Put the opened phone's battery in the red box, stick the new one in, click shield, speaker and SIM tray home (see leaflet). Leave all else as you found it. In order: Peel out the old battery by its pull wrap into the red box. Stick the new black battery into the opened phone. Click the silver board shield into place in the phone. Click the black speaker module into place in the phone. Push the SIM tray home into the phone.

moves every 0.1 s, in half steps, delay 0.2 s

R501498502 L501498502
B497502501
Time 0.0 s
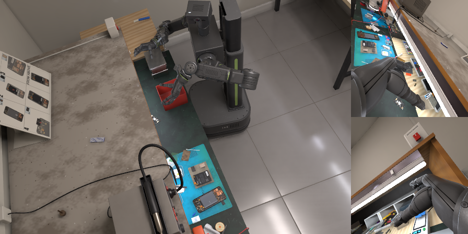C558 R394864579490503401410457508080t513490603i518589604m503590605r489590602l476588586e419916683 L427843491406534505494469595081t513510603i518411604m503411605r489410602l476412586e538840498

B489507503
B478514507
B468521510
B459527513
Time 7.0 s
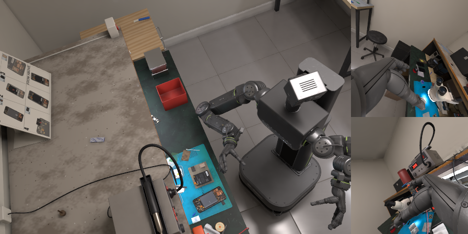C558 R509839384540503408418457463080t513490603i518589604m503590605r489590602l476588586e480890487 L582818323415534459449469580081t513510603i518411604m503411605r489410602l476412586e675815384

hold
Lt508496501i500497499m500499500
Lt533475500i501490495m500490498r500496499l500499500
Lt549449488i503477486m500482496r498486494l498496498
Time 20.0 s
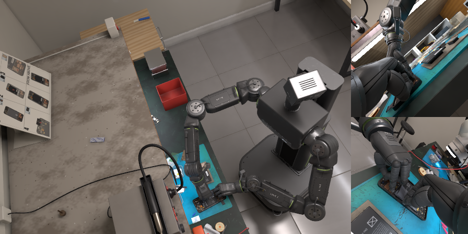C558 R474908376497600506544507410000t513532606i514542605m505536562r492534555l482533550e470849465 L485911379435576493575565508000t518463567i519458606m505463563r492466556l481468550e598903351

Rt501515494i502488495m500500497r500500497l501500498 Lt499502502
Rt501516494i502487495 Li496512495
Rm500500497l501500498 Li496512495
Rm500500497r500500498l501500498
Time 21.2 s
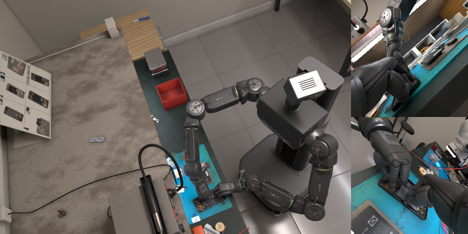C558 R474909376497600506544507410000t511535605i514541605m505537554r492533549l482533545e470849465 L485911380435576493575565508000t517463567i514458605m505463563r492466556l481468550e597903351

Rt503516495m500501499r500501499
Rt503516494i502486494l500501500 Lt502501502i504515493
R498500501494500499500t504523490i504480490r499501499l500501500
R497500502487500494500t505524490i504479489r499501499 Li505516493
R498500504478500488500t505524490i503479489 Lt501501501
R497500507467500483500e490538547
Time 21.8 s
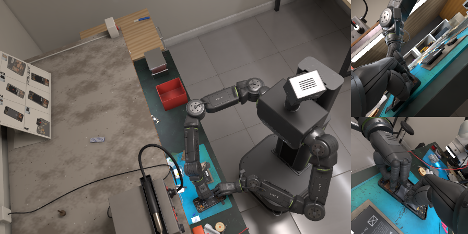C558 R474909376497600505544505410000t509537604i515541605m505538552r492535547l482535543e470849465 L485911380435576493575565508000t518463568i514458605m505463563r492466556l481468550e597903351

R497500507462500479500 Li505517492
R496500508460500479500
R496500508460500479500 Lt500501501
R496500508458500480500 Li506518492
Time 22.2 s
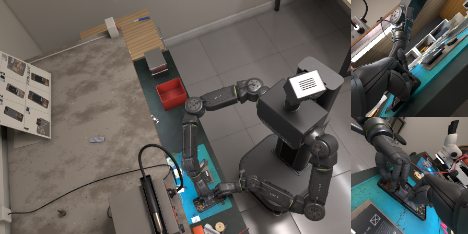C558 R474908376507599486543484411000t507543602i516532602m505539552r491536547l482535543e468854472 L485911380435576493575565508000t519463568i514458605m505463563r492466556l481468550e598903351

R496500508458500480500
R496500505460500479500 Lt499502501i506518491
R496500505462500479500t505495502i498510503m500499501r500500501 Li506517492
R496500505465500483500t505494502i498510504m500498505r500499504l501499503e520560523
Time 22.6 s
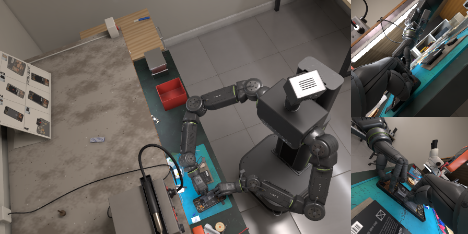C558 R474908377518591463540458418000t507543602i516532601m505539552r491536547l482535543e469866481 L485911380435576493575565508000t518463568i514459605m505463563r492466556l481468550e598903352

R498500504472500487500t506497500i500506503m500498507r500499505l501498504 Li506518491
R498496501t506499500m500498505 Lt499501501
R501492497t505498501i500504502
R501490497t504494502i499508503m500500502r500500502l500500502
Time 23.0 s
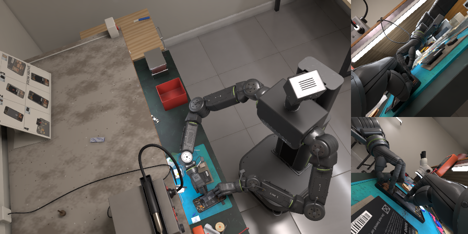C558 R473907377526580446535440428000t507542602i516535603m505537557r491535551l482533546e473877486 L485911380435576493575566508000t518463568i514459605m505463563r492466556l481468550e597904352

R501490497m500500503r500499502 Li506519491
R502490499i500507502m500500504r500499503l500500502
R502490499i500506502
R502490499t505501500i501502501
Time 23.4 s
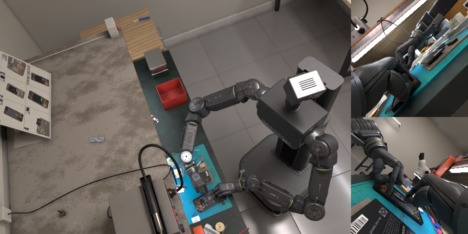C558 R473905377527579445535439429000t507540602i516537604m505537560r491534553l482533548e473877486 L485911380435576493575566508000t517463568i514459605m505463563r492466556l481468550e598904352

R499490498t504501500m500500498r500501498l500500499
R499490498r500500498l500500498
R501490497t503496501i500505502r500500498
R501490497r501500500l501500500
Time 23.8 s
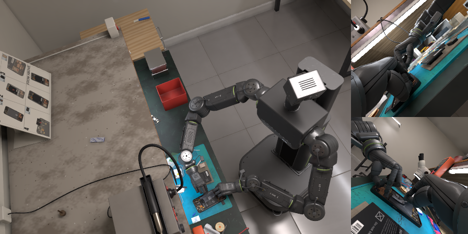C558 R473904377527579445535439429000t508541602i517537604m505536561r491534554l482533549e472876486 L484911380435576493575565508000t517463568i514459605m505463563r492466556l481468550e597904352

R502490499m500500501r500500501l501500501 Lt500500501
R502492499t503498501i501503501
Rt503499501
Rt503500500i501502500m500500499r500500499 Li506519490
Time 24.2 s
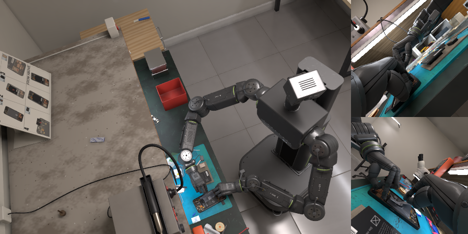C558 R473902377527579445535439429000t508540602i516538604m505536560r492534554l482533548e472876486 L484911380435576493575565508000t517463568i514459605m505463563r492466556l481468550e597904352

Ri501502501m500500498l500500499
Rr500501498l500500498
Rm500500498 Li507519490
Rr500501498l500501499 Li507520490
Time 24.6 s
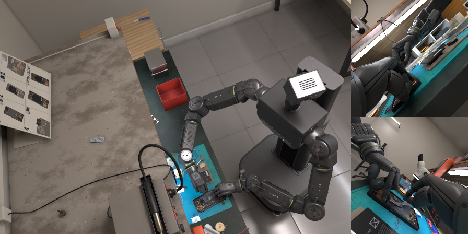C558 R474901377527579445535439429000t508541601i518538604m505536559r492534553l482533548e472875486 L485911380435575493575566508000t517463568i514459605m505463563r492466556l481468550e597904352

Ri500502501r500500499
Rt502498501
R501500497i500503501m500500501r500500501 Lt500501500
Li507520489
Rr500500501l500499501
Rm500500501
Lt501500500i507521489
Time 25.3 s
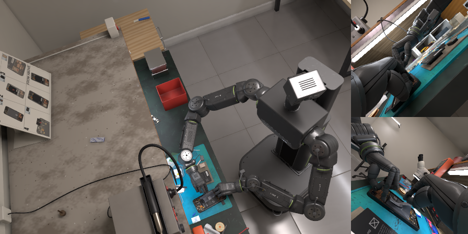C558 R474901377527579445535439429000t508540601i517538604m505536558r492535552l482534547e472875486 L485911380435575493575566508000t517463568i514459605m505463563r492466556l481468550e598904352

Li507520489
Rt502498501
Li508521488
Li508522488
Lt499500499
hold
Rr500500501
hold
Rt501498500
Ri501503501 Li508523488
Rt501499500
Rt502500500i501502501r500500499
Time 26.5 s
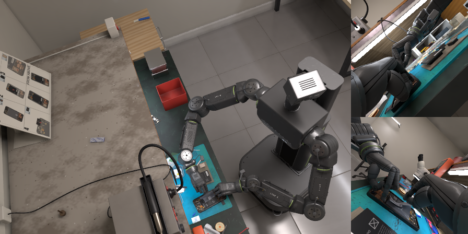C558 R474901377527579445535439429000t508540601i517538604m505536559r492534553l482533548e472875486 L485911380435575493575566508000t517463567i514459605m505463563r492466556l481468550e598904352

R501500497503500501500t502499500i501503501 Li507521489
R502500496511500505500t501491502i500510503m500500501r500499500
R504500492518500509500t501480503i499520504m500500502r500500502l501500501
R506500491528500513500t501475502i498527503m500500503r500499502
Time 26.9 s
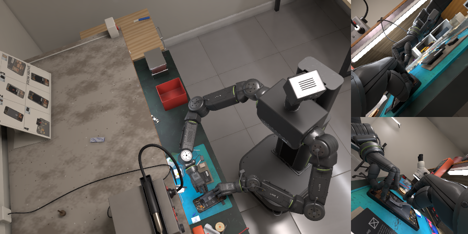C558 R474901377527579445535439429000t508540601i518537604m505536559r492534553l482533548e472875486 L484911380435575493575566508000t517463567i514461604m505463563r492466556l481468550e597904352

R505500489532500515500t502481501i498523501r500500502l500500501
R505500489533500517500i498512499l500500502e483428468 Li507520489
R503500491534500518500t502497500i499504498e487430463
R503498491534500518500i498500499
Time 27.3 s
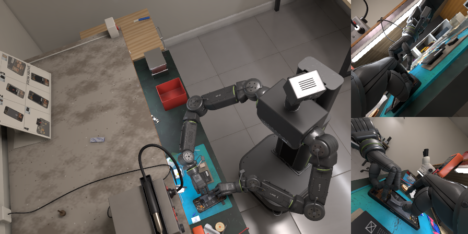C558 R474902376522587457539451422018t509517603i516560608m505536562r492534555l482533549e470868483 L484911380435575493575566508000t517463567i514461604m505463563r492466556l481468550e597904352

R505500489535500517500
R504500488534502516500t501500501
R504502488533502517500
R505502489533500517500t501501501
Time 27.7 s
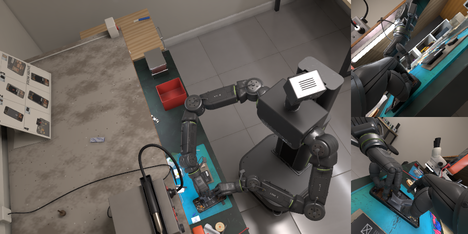C558 R475902375512596475543472414023t511514603i514564606m505536562r492534555l482533550e468857477 L485911380435575493575566508000t517463567i514460605m505463563r492466556l481468550e598904352

R503506491530500516500i499499499
R502512492525500512500t501501500
R501518494519500511500
R502520496516500509500
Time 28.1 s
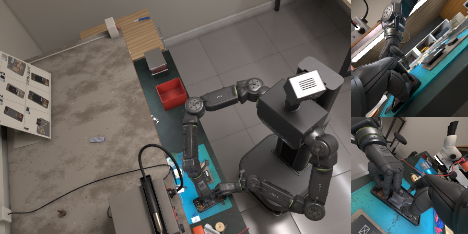C558 R475902373503600494544493410023t512515604i514564606m505536562r492534555l482533550e469849468 L485911380435575493575566508000t517463567i514460605m505463563r492466556l481468550e598904352

R502520496512500507500e506492477
R501518497e503496483
R501516497e503500491
R500514500
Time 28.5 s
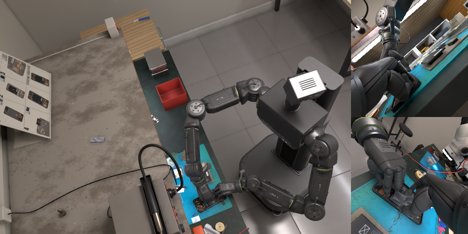C558 R475906373497600505544505410022t513515604i513563605m505536562r492534555l482533550e470847463 L485911380435575493575566508000t517463567i514460605m505463563r492466556l481468550e598904352

R500514500
R498510504
R497504507t500504500i500497500
R495502511t500505500i500496500
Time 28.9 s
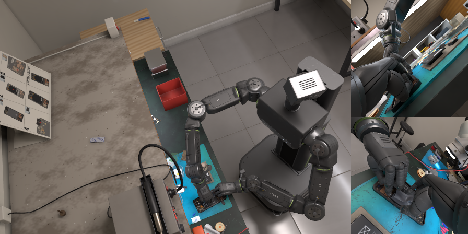C558 R475908373497600506544507410022t513515604i513563605m505536562r492534555l482533550e471847462 L485911380435575493575566508000t517463567i514460605m505463563r492466556l481468550e598903352

R493502512
R494502509t500504500i500495500 Li506520489
R496502508t500504500i500496500
Rt500504500i500496500
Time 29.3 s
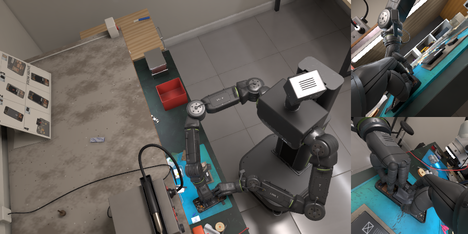C558 R475908374497600505544506410017t513519604i513561605m505536562r492534555l482533550e470848463 L485911380435575493575566508000t517463567i514460605m505463563r492466556l481468550e598903352

R498502504t500504500i500495500
R497502502t500504500i500495500
R497502502t500504500i500495500
Rt500504500i500495500
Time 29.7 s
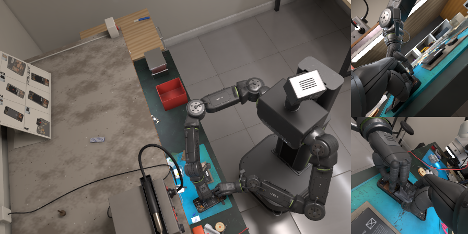C558 R474908375497600505544506410011t513523604i513557605m505536562r492534555l482533550e470848464 L485911380435575493575566508000t517463567i514459605m505463563r492466556l481468550e598903352

Rt500504500i500495500
Rt500504500i501494500
Rt500504500i501494500
Rt500504500i501494500
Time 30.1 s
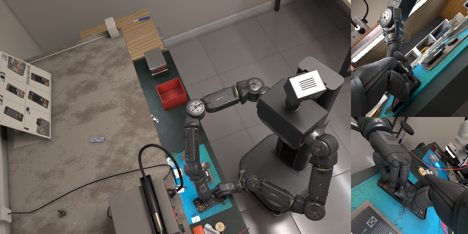C558 R474908376497600506544506410003t513528604i513552606m505536562r492534555l482533550e470848465 L485911380435575493575566508000t517463567i514459605m505463563r492466556l481468550e598903352

Rt500504500i501494499 Li506521489
Rt500504500i501493499
R500502500t500505500i501494499
Rt500506500
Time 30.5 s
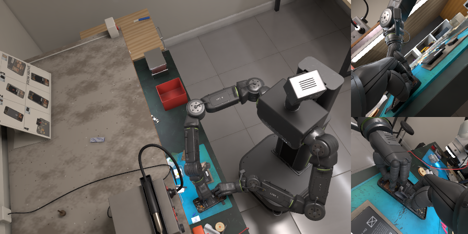C558 R474908376497600506544506410000t513532605i514545606m505536562r492534555l482533550e470848465 L485911380435575493575566508000t517463567i514459605m505463563r492466556l481468550e598903352

Rt500507499i501493498
hold
Rt500511496i501488496m500500498r500500499l500500499 Li507521488
Rt501516494i502484494m500500497r500500497l501500498
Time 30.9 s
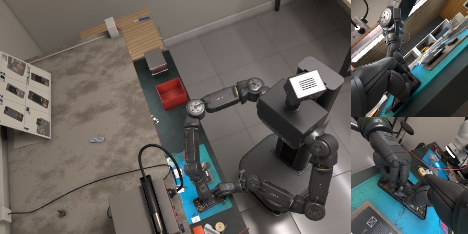C558 R474908376497600506544506410000t513533606i514545606m505536562r492534555l482533550e470848465 L485911380435575493575566508000t517463567i514459605m505463563r492466556l481468550e598903352

hold
Rm500500497l501500498
Rt501516494m500500497r500500498l500500498 Li507522488
Rr500500498l500500498
Ri500485494m500500497r500500498l500500498
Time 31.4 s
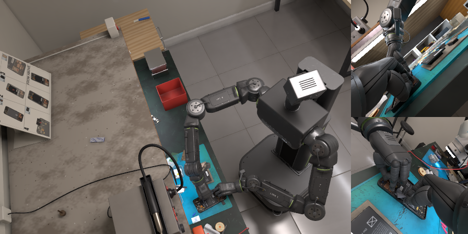C558 R474908376497600506544507410000t513533606i516544606m505536559r492534553l483533548e470848465 L485911380435575493575566508000t517463567i514459605m505463563r492466556l481468550e598903352

Rr500500498l500500498
Rt502518493i501483493m500500498r500500498
R498502501495500496500t502524490i502477489m500500498r500501498l500501498
R497502502486500493500t503525489i503477488m500501498
R496502505475500488500
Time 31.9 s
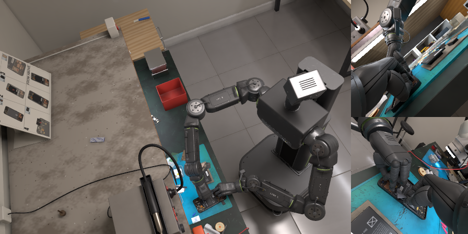C558 R474908376497600506544507410000t512533606i515544606m505537555r492534550l482533545e470848465 L485911380435575493575566508000t517463567i514459605m505463563r492466556l481468550e598903352

R496502505467500483500r499501499l500501499
R497502507461500480500
R496502505460500479500
R494502506458500480500r500501499
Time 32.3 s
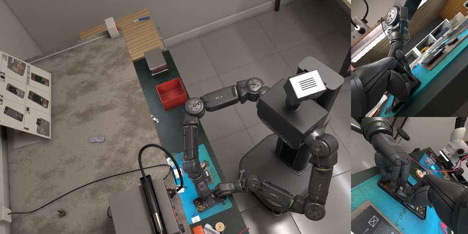C558 R474908376503600494544494410000t511534605i514544606m505538553r492535548l482534544e469852470 L485911380435575493575566508000t517463567i514460605m505463563r492466556l481468550e598903352

R494500506458500480500m500500499e507566551
R496500508458500480500e511566546
R494500506460500479500
R496500505461500480500
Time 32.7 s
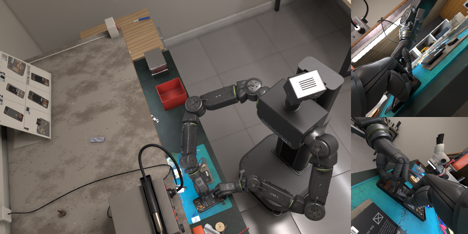C558 R474908376514595471542467415000t511533605i514543606m505538553r491536547l482535543e469863479 L485911380435575493575566508000t517463567i514460605m505463563r492466556l481468550e598903352

R496498505465500483500
R497496502475500488500
R497492499486500493500
R499488498
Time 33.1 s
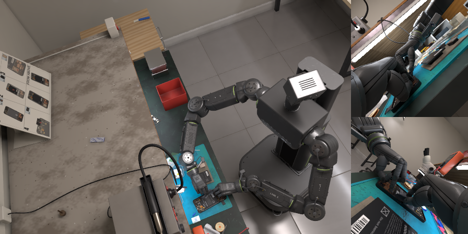C558 R474908377524583450537444426000t511533605i514543605m505538552r492536547l482535543e472875485 L485911380435575493575566508000t517463567i514460605m505463563r492466556l481468550e598904352

R501486497
R501484497
R501484497
R499482496
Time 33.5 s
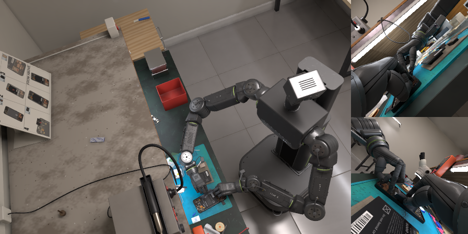C558 R473907377527579445535439429000t511532606i515542605m505538552r492536547l482535543e473878486 L485911380435575493575566508000t517463567i514460605m505463563r492466556l481468550e598904352

R501482497
R501480497
R500484500
R499490498
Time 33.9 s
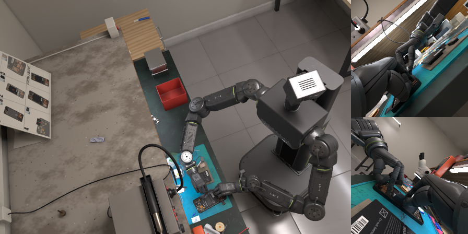C558 R474905377527579445535439429000t511531606i515540605m505538552r492536547l482535543e473877486 L484911380435575493575566508000t517463567i514460605m505463563r492466556l481468550e598904352

R501490497
R501490497
R502492499
Li506522488
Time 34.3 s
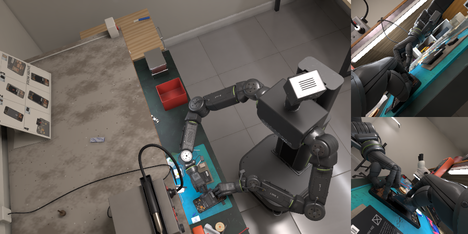C558 R473902377527579445535439429000t511531606i515540605m505538552r492536547l482535543e472876486 L485911380435575493575566508000t517463567i514460605m505463563r492466556l481468550e598904352

hold
hold
R501498497 L499520498
R501494494503500501500 L501516497
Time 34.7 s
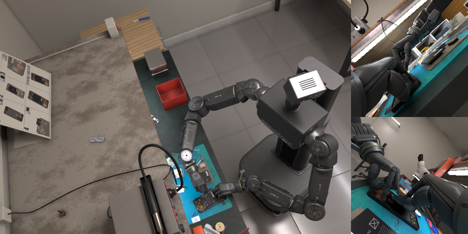C558 R474901377527579445535439429000t511531606i515540605m505538552r492536547l482535543e472875486 L485911380435575493575566508000t517463567i514460605m505463563r492466556l481468550e598904352

R505486489507500503500 L502506499e497492492
R509480484511500505500 L504494499
R512472478513500506500 L514480500
R514466474512502507500 L527466501i506519488
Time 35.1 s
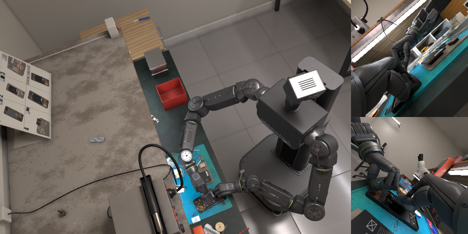C558 R474901376527580446535440428000t511531606i515540605m505538552r492536547l482535543e472874485 L484910380435576493575565508000t517463567i515461604m505463563r492466556l481468550e597903351

R516458473511502505500e488448474 L546452501500502500500t501499500i505514490
R518452476509504506500 L562444495500506500500i501500500
R513442484511506505500 L573446480501514497500i498492505
R508434494512510507500 L578450465501522497500
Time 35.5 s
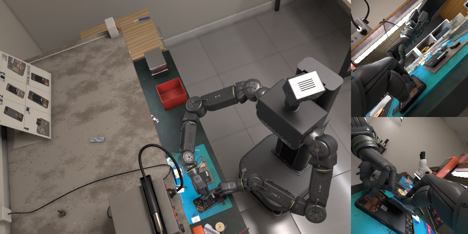C558 R476896372524584452537446424000t511531606i515540605m505538552r492536547l482535543e469867482 L488906380436577493576564508000t517465568i517475597m505463563r492466556l481468550e599901348

R500432519512516507500 L579458453499530496500i499495502
R492438546511522505500 L574464449499534496500t500499500i499497501
R483448579507526503500 L560472453499530496500
R476458602503528501500 L542478465501522497500i500498501
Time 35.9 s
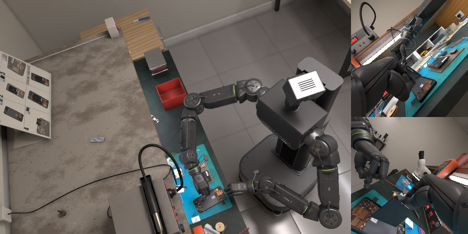C558 R477885370518588456534453419000t511531606i515540605m505538552r492536547l482535543e467855481 L500897375437577500577563500000t518464568i515465603m505463563r492466556l481468550e611889338

R472464617500528500500e514456623 L523486480502512499500
R471468622499530498500e525462628 L511494491
R469470624499530498500e536468630 Li499498501
R469470624502530499500
